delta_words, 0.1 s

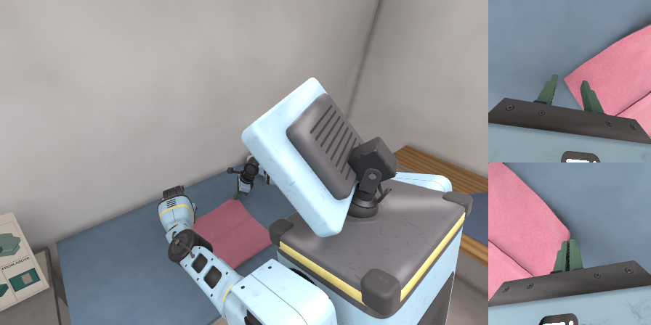R -21 849 916, -37 93 4, -4 -6 100, 3. L -233 868 778, 10 95 29, 99 -6 -15, 44. Base. Camera 911, 1 57 82, 100 -2 0

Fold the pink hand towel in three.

R right 0 open 2 L down 13 tipaway 0 B500500500
